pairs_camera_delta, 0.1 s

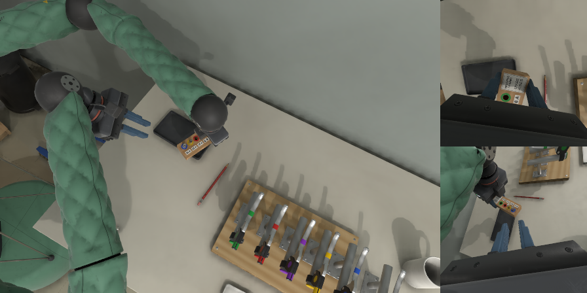R -196 -45 735, 62 30 72, -12 95 -29, 22. L -29 -42 892, -2 18 98, 60 79 -13, 50. Camera 876, 10 -46 -88

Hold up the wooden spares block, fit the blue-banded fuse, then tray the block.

R: position x=-9 y=-4 z=-9 rotation rx=-0.1 ry=-0.2 rz=+0.2 | L: position x=-6 y=+0 z=+6 rotation rx=-2.1 ry=+3.1 rz=+7.2 grip=-10
